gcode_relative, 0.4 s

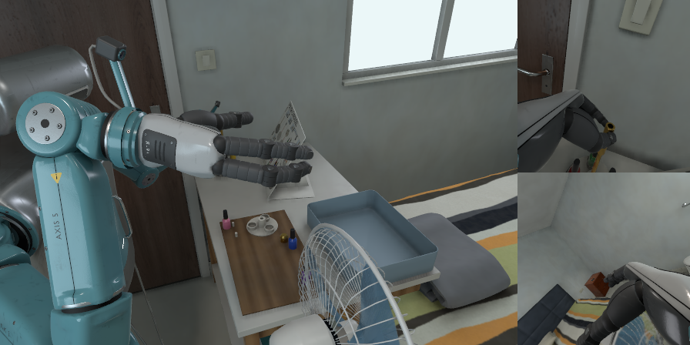R 521 -299 641, 86 48 -18, 48 -87 -6, 96, tips 15 -12 123, 21 106 124, 4 106 125. L 344 776 233, 58 61 -55, 71 -70 -3, 5, tips 16 -33 124, 16 -60 125, 7 -45 63. Base. Camera 507 -663 805, 0 87 -50, 100 -3 -5

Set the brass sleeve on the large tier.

T2 G91 G1 X0.1 Y0.1 Z-13.3 A0.0 B0.0 C0.0 S0.0
